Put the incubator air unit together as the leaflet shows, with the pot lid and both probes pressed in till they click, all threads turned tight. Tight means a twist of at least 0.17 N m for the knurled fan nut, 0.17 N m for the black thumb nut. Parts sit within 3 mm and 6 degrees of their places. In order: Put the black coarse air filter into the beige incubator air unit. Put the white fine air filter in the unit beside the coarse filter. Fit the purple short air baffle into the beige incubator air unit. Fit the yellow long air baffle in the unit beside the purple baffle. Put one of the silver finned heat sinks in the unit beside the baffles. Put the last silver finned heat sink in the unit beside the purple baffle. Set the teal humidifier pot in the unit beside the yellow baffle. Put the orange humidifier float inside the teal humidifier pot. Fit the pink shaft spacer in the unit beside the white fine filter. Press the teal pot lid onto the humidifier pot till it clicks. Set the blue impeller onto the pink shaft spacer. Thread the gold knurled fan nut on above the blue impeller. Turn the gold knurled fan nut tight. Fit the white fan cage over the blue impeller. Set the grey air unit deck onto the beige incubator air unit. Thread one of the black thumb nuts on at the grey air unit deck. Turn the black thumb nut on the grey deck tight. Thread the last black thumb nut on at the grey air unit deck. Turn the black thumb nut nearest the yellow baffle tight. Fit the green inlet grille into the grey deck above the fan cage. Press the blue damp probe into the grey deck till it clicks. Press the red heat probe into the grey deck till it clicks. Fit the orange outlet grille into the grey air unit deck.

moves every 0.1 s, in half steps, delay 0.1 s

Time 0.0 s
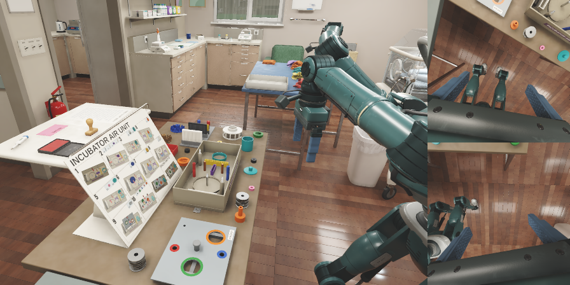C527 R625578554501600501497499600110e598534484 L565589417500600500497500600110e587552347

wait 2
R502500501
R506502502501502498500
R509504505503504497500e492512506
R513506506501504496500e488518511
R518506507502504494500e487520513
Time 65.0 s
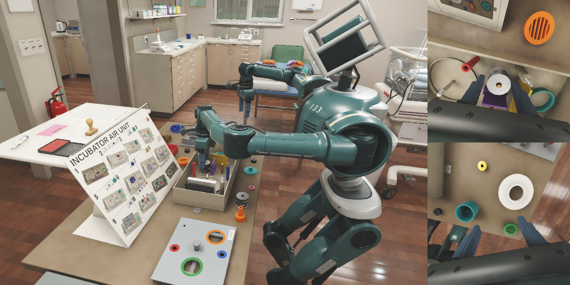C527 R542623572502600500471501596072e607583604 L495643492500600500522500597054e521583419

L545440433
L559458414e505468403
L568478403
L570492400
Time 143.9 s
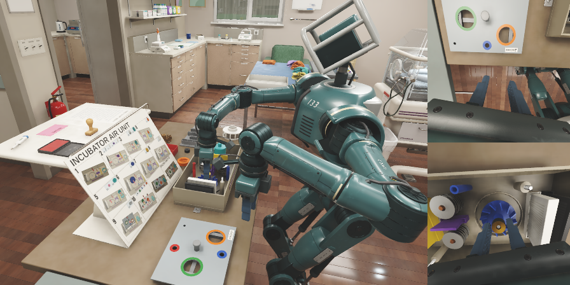C527 R498645467500600501496501400025e532589532 L527622391500600501541499591037e588583348

hold
R500500500500524500500
R499500502500568500500
R499500502500600500500
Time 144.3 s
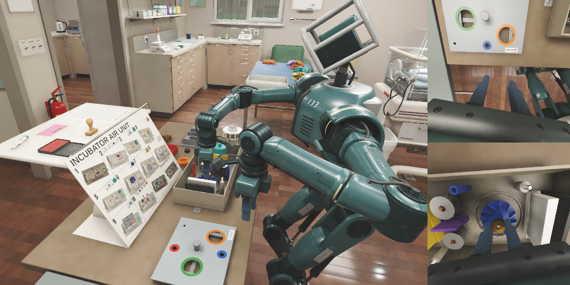C527 R498645467500600501484501401024e532589532 L527622391500600501541499591037e588583348

R500500503500612500500e498498499
R499500502500612500500
R500500500500612500500
R500500500500612500500
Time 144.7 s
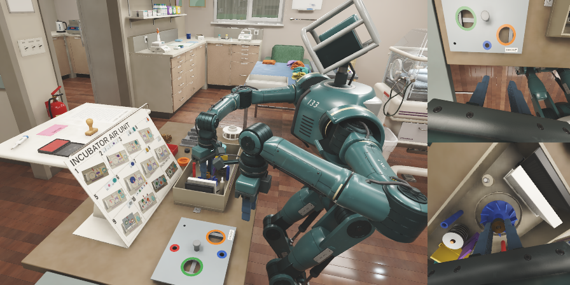C527 R498645467501600502419501442024e532589533 L527622391500600501541499591037e588583348

R500500500500612500500e500498500
R500500500500612500500
R500500500500612500500
R500500500500612500500
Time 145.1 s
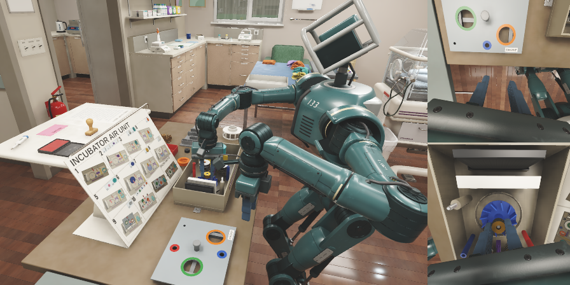C527 R498646467501600502402500518024e532590532 L527623391500600501541499591037e588583348

R500500500500614500500e500500500
R499500502500612500500
R499500502500614500500
R499500502500614500500
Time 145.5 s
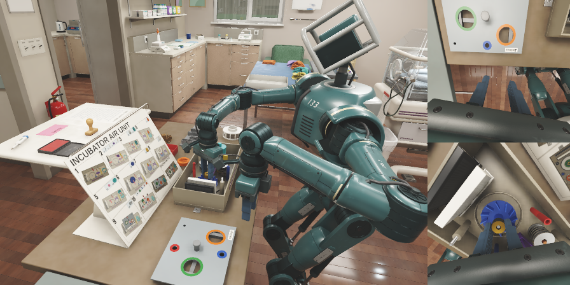C527 R499646467501600502445499583024e532591532 L527622391500600501541499591037e588583348

R497500500500614500500e502506501
R497500500500602500500
R499502502500588500500
R502502501500574500500e500502503
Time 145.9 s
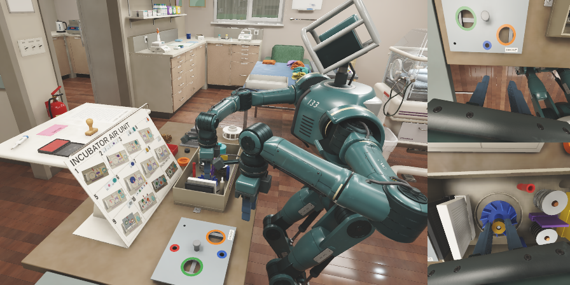C527 R498646467501600501518499598024e532592532 L527622391500600501541499591037e588583348

R500502500500566500500
R499502502500560500500
R499500502500558500500
R500500500500546500500
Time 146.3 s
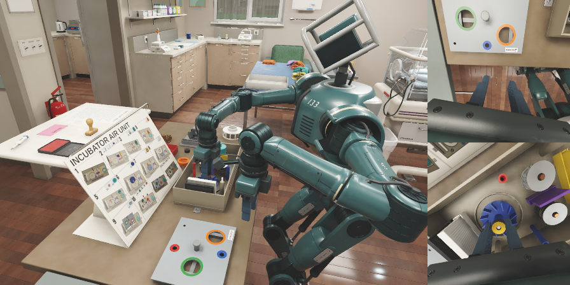C527 R498646467501600501559499581024e532593532 L527623391500600501541499591037e588583348

hold
R501500498500506500500
hold
hold
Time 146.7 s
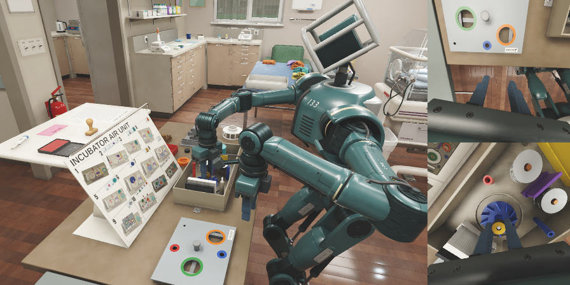C527 R498646467501600501571499571023e532593532 L527623391500600501541499591037e588583348

hold
R500500500500520500500
R501500498500536500500e500498500
R500500500500530500500
hold
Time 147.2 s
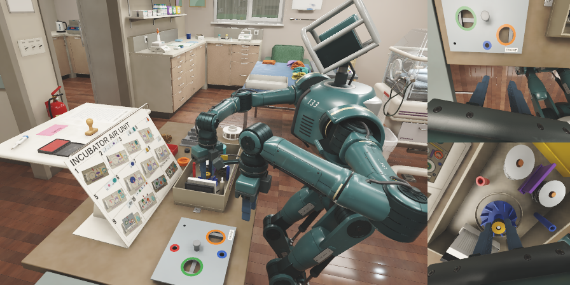C527 R499646466501600501581499559024e532593532 L527622391500600501541499591037e588583348

hold
hold
hold
R499500502500520500500
R499500502500536500500
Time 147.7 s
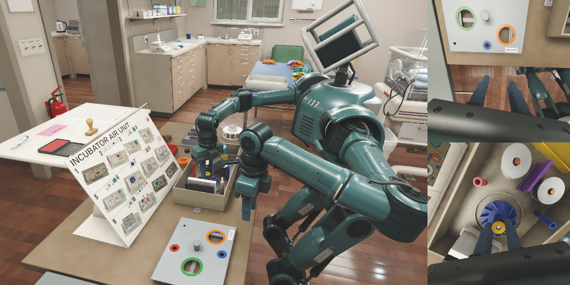C527 R498646467501600501584499554024e532593532 L527623391500600501541499591037e588583348

R500500500500530500500
hold
hold
hold
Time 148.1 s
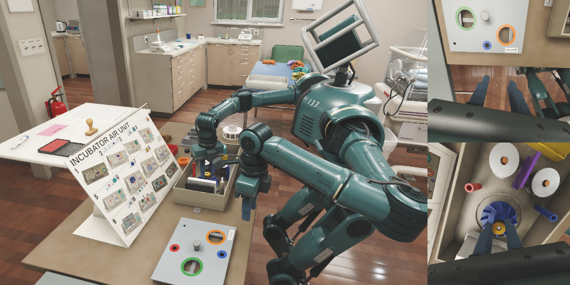C527 R498646467501600501590499543024e532593532 L527622391500600501541499591037e588583348

hold
hold
R501500496
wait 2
R501500496498518499500
R501500496498534499500
R500500497500530500500
hold
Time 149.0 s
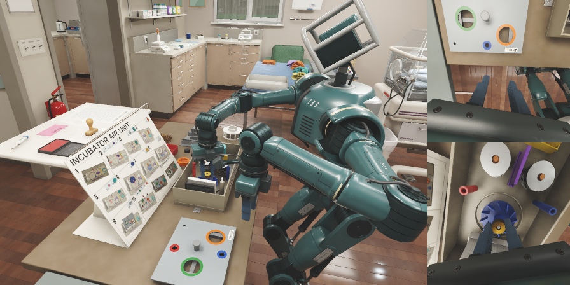C527 R499646466501600501596499528024e532594532 L527622391500600501541499591037e588583348

hold
hold
R498500499500500500520
Re500496500
hold
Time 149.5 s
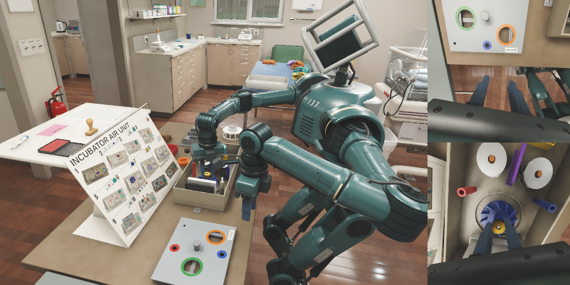C527 R498646466501600501596499527028e532593532 L527622391500600501541499591037e588583348

hold
R502500501
hold
R500492500
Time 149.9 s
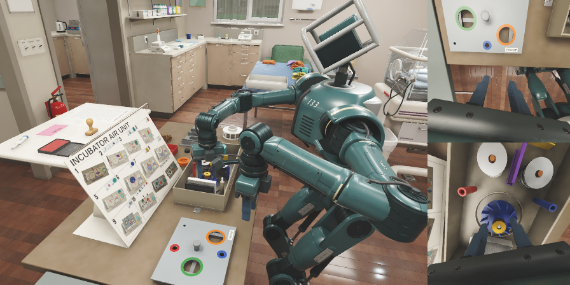C527 R498646466501600501596499527043e532593532 L527622391500600501541499591037e588583348

R500474500
R505458519500494500500
R513452553499484502500e496478564
R521458590500474500500e499480598
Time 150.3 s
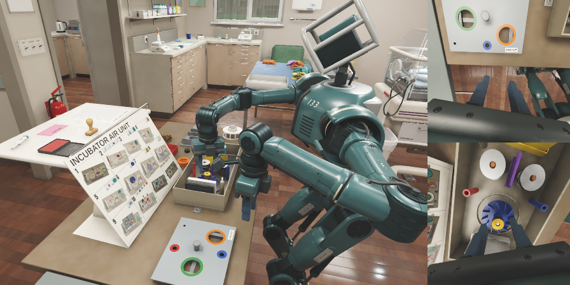C527 R500638471501600501595499532043e532590537 L527623391500600501541499591037e588583348

R527468611500464500500e508490616
R531480619500460500500e519496622
R533488623501460498500
R533490623501460498500
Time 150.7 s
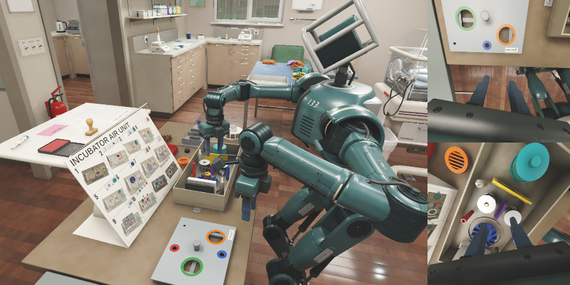C527 R506633495500600501583499556043e535588562 L527623391500600501541499591037e588584348

R533492623501460498500
R532498625501460498500
R532500625501460498500
R532500625501458498500e576494599
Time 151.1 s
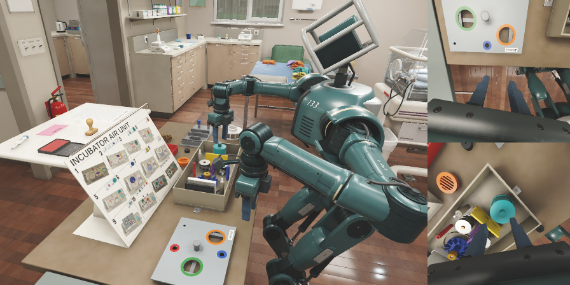C527 R513632521501600501564499577043e547590585 L527622391500600501541499591037e588584348

R532502625501458498500
R533504623501460498500
R533506623501460498500
R532508625500460500500
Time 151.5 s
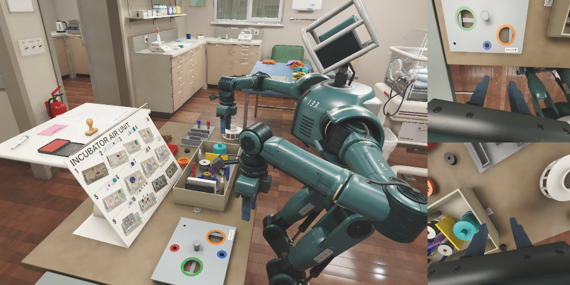C527 R520633546502600501538499592043e566589603 L527623391500600501541499591037e588583348

R530510624500460500500
R533514623501460498500
R531516622503460500500
R527524608502464501500
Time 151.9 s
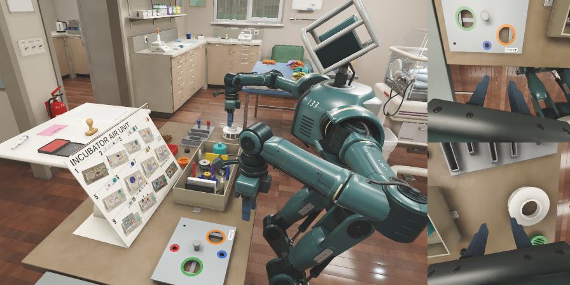C527 R527635572502600500511500599043e587588613 L527623391500600501541499591037e588583348

R521534588502470501500
R514530556501480498500
R507516526
hold
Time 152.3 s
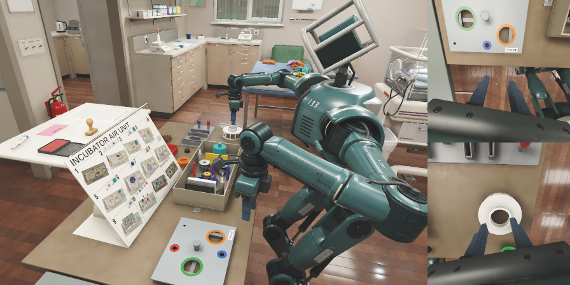C527 R530641585502600500496500600043e597588616 L527622391500600501541499591037e588583348

hold
hold
R498516499500500500525
R497532497
R498544499
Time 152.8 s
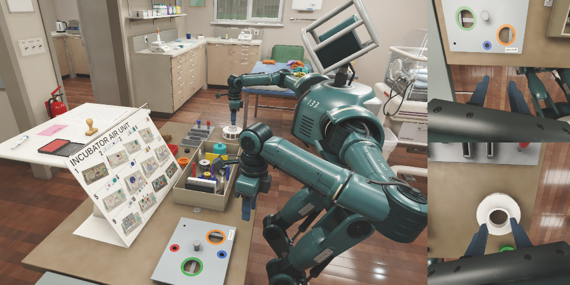C527 R530643585502600500496500600048e597589615 L527622391500600501541499591037e588583348

R500544500
R500530500
hold
hold
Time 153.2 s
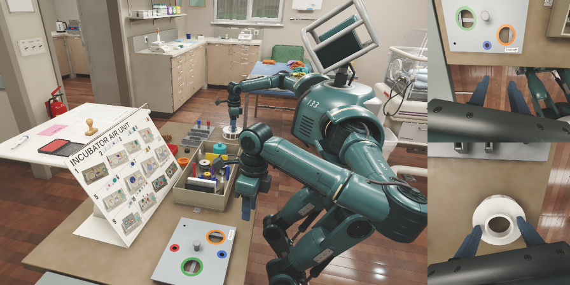C527 R530650585502600500496500600068e596590615 L527622391500600501541499591037e588583348

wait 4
R499500502
hold
hold
hold
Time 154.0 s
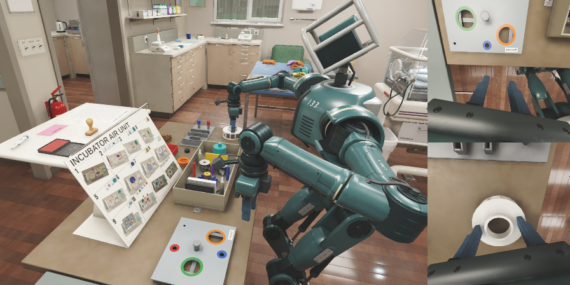C527 R530650585502600500496500600068e596590615 L527622391500600501541499591037e588583348

R500500500500500500477
hold
hold
hold
hold
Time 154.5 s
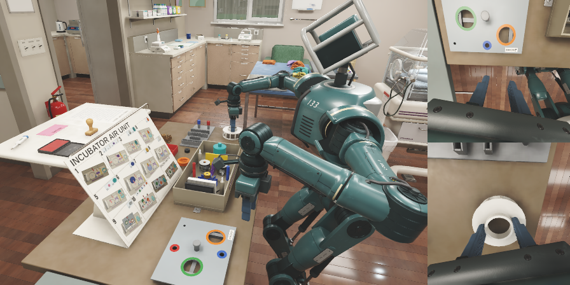C527 R530650585502600500496500600051e596590615 L527622391500600501541499591037e588583348

hold
R499480492e499490502
R495446478
R489424454
R482424425500500500500
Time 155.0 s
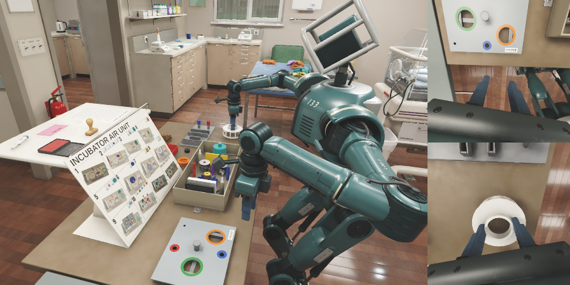C527 R529643582502600500496500600050e593588615 L527622391500600501541499591037e588583348

R475434404
R471446390
R469458386e403490461
R471466385
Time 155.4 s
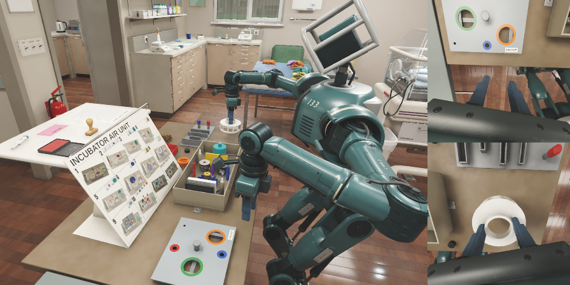C527 R524630562502600501496499600050e575587609 L527623391500600501541499591037e588584348

R470470382
R469476381
R469480381
R470482379e417478415
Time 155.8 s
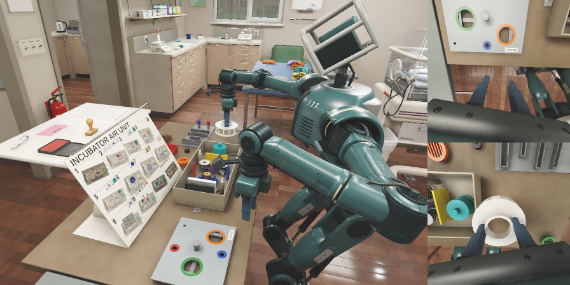C527 R517624537502600502496499600050e555585594 L527622391500600501541499591037e588584348

R470486382e430462416
R469490381e434470407
R467494379e439486398
R467498379e449488395
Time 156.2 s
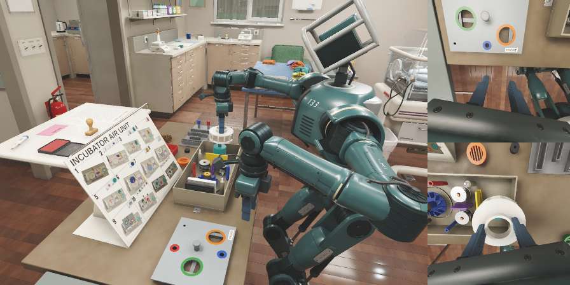C527 R510622512502600502496498600050e540580574 L527623391500600501541499591037e588583348

R467500379
R469504381
R469512381
R469522384
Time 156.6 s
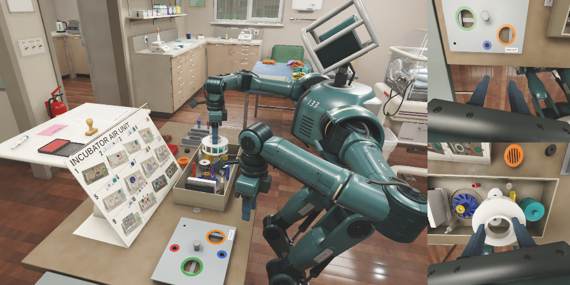C527 R503622487501600502496498600050e533578550 L527622391500600501541499591037e588583348

R472534396
R479544422
R486540454
R494522482
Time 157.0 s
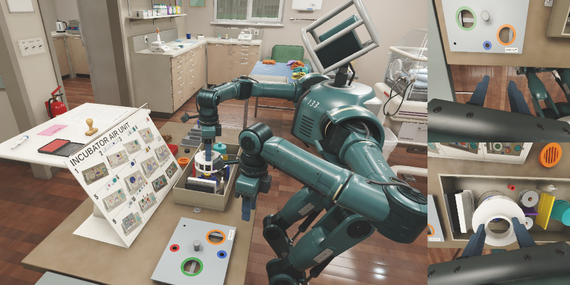C527 R498629468501600502496498600050e532582532 L527623391500600501541499591037e588583348

R498506496
R499500502
hold
hold
R500518500
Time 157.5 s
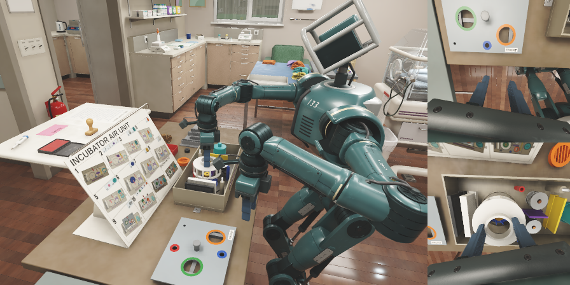C527 R498631467501600501496499600050e532582532 L527623391500600501541499591037e588583348

R500536500
R500546500e501518506
R499544502
R500542500
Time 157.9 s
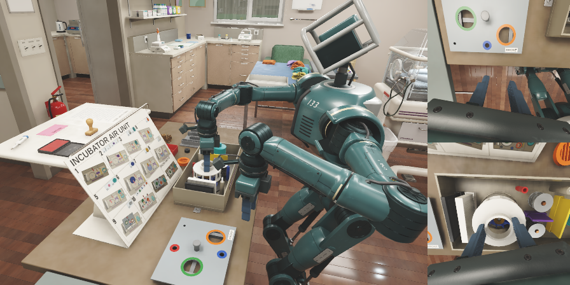C527 R498638467501600501496499600050e532586532 L527622391500600501541499591037e588583348

R500540500
R500534500
R500526500
R500514500
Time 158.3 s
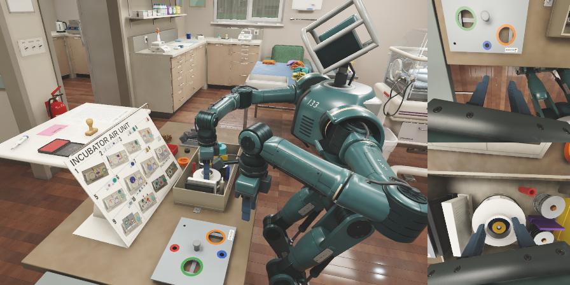C527 R498646467501600501496499600050e532590532 L527623391500600501541499591037e588583348

R500506500
R500502500
hold
R500498500 L500500500500500500496
R500478500
R500452500 L498498506500498500500
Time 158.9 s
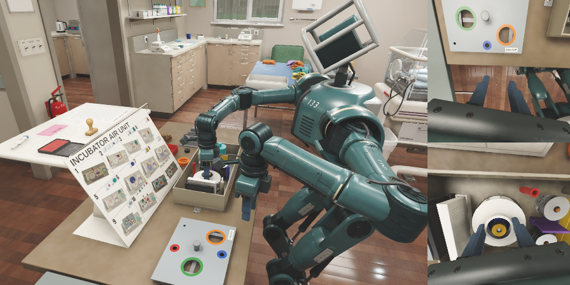C527 R498646467501600501496499600050e532589532 L527623391500600501541499591033e588583348

R500436500 L489494529500484500500
R502436507 L476490561500466500500
R511438530e498464534 L464496590498448499500e411480525
R521440559e498466568 L456504609498438499500e393476538
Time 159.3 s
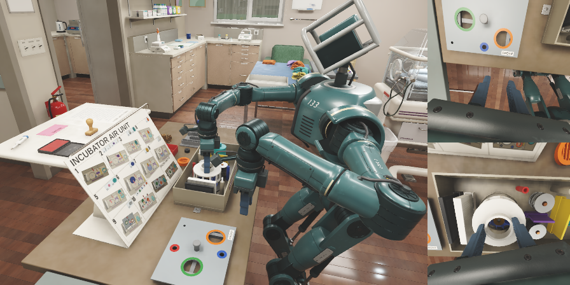C527 R498634467500600501496499600050e532583535 L523621399500600501525499597033e577581351

R533450589e504476599 L454510618499432502500e390474549
R540462606e511488613 L456514616500432500500e395478558
R544470617e521492619 L454518618502432501500
R545478618e531494616 L454520618502432501500
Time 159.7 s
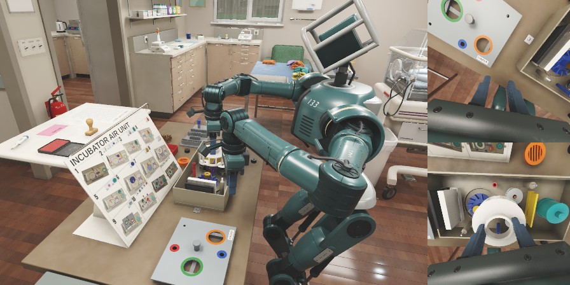C527 R505624486500600501496499600050e534579557 L514623423500600500478500598033e554576363

R547482619 L454522618500432500500
R545486618 L456522616500432500500
R544490619 L456528616500432500500
R545492618 L456530609502436501500
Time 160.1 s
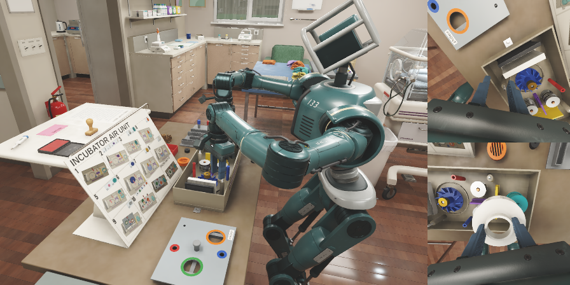C527 R515620511500600501496499600050e544579581 L505628448500600500435500576033e535576382

R547496619 L463532592500446503500
R545500615 L472528568500458503500
R537506596e579502574 L485518537502476501500
R528512573e566504555
